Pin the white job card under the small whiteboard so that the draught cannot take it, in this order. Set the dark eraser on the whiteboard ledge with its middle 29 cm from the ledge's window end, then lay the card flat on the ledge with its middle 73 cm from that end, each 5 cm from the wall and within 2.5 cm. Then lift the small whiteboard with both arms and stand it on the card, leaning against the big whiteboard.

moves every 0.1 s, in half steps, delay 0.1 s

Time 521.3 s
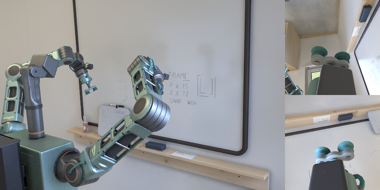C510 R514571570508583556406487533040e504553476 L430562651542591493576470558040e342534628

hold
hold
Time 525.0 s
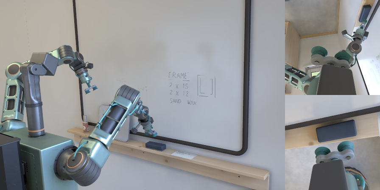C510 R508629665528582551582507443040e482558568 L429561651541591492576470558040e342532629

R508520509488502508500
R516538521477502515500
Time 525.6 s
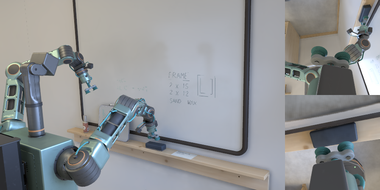C510 R512638670517592534581506442040e479573579 L430562651541591492576470558040e342532629

R509530515484500510460
R501524511
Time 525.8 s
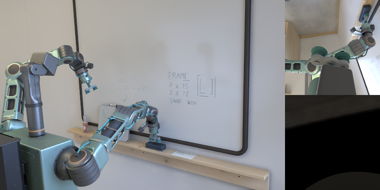C510 R514643672512596526580506441040e475587586 L429561651541591493576470558040e342532629

R502522507
R503522505500500500500
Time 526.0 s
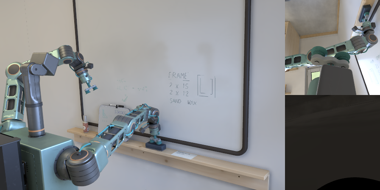C510 R514645673510597523581505441040e474596588 L430562651541591492576470558040e342532629

R503518503
R503512503
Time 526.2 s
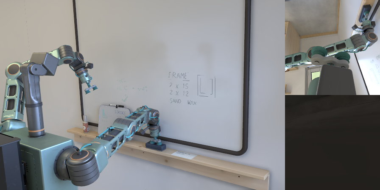C510 R515647674510597523581505441000e474600588 L429561651541591493576470558040e342532629

Re503494497
hold
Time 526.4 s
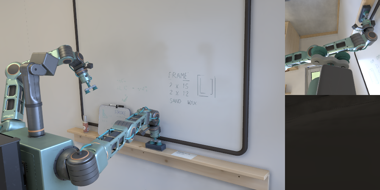C510 R515648674510597522581505441000e474601588 L429561651542591493576470558040e342532629

R500496500
R500484497
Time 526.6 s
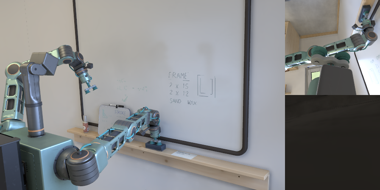C510 R515649674510597522581505441000e475600588 L429561651542591493576470558040e341532629

R501470493
R504460483
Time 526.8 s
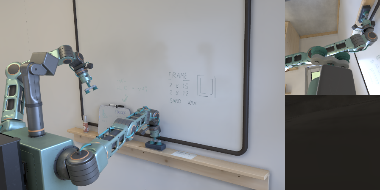C510 R514647673510597522581505441000e475597588 L430562651541591492576470558040e342532629

R505464481
hold
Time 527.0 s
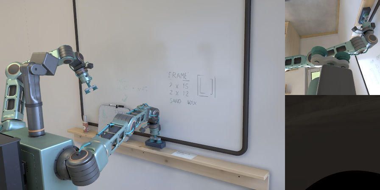C510 R515644671510597522581505441000e475591587 L429562651541591492576470558040e342532629

hold
R502500504
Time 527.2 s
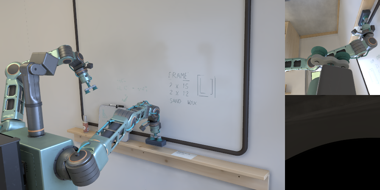C510 R515641670510597522581505441000e476587586 L429561650542591493576470558040e342532629

R502500504504500498500
hold
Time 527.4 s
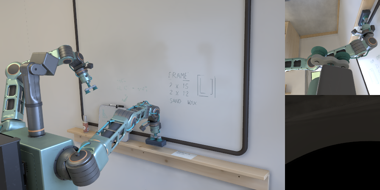C510 R515641670510597522581505441000e475587586 L430561651541591492576470558040e341532629

hold
hold
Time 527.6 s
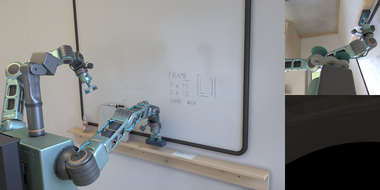C510 R515641670511597522581505441000e476586585 L429561651541591492576470558040e342532629

R502500501
R507500498
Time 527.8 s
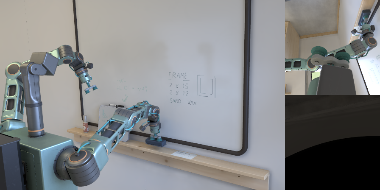C510 R515641670510597523581505441000e476586585 L429561651541591493576470558040e342532629

R534498474
R566500451
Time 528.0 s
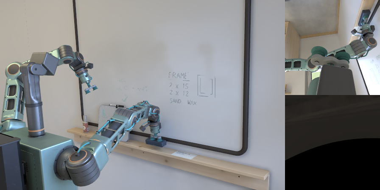C510 R516641670511597522581505441000e476586585 L429561651541591492576470558040e342532629

R582500438
R585500435502502501500
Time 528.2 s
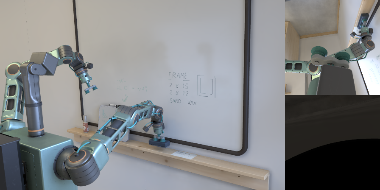C510 R522641665511597523581505441000e481581581 L429561651542591492576470558040e341532629

R583498436
R582500438
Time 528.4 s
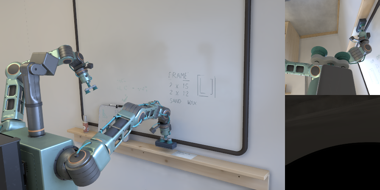C510 R531641657510597523580506441000e487578577 L430561650541591492576470558040e341532629

R581500437
R582500435500502500500
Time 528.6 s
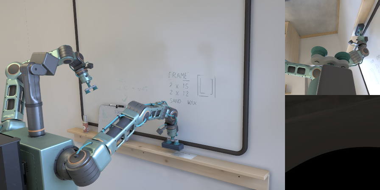C510 R540641651510597522580505441000e492576572 L429561651542591492576470558040e341532629

R583500436
R583502436
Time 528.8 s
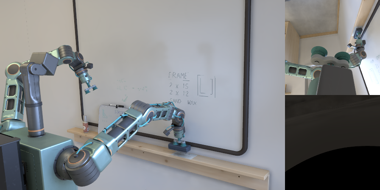C510 R549641644510597522580505440000e497576568 L429561651542591492576470558040e341532629

R583502436
R582500438501502498500
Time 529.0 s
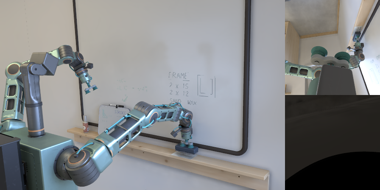C510 R558642637510597522580505440000e501576565 L430561651542591492576470558040e341532629

R580504441
R573510449
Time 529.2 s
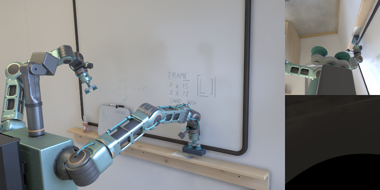C510 R566642630510597521579505439000e505578562 L429561651542591492576470558040e341532629

R560518464
R545526480
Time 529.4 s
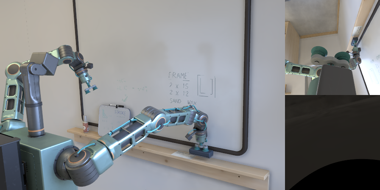C510 R574642624510597521579505439000e508582559 L429561651542591492576470558040e341532629

R525528492
R513526497500500500530
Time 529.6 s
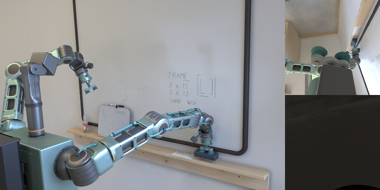C510 R579645621510597521579505439000e511587559 L430561651541591493576470558040e341532629

R506514499
hold
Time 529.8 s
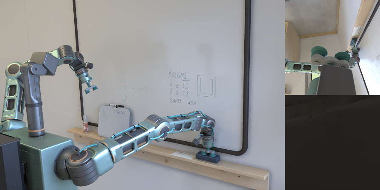C510 R580648621510597521579505439000e511591559 L430561651541591492576470558040e341532629

hold
hold
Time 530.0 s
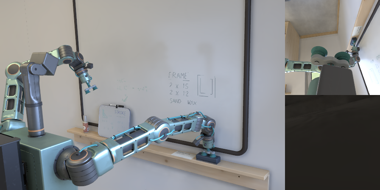C510 R581648621510597520579505439040e511592560 L429561651542591492576470558040e341532629

hold
hold
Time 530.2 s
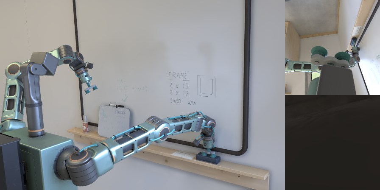C510 R581648621510597521579505439040e511591560 L429561651541591492576470558040e341532629

hold
R500500500
R500490497
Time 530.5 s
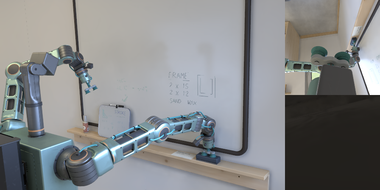C510 R581648621510597521579505439040e511591559 L429561651541591492576470558040e342532629

R495476496
R483452496501500498500
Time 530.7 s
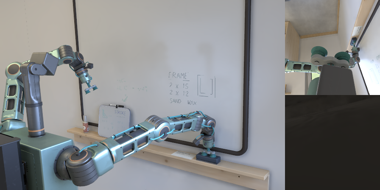C510 R581647621510597521579505439040e511590559 L430562651541591492576470558040e342532629

R465436502505502497500
R437452520510502490500
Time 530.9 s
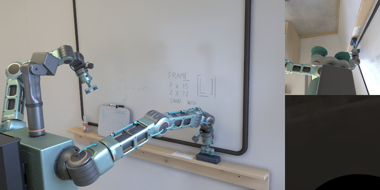C510 R579641620511597522579505439040e511584558 L430562651541591492576470558040e342532629

R411478538513502485500
R402492546514502483500
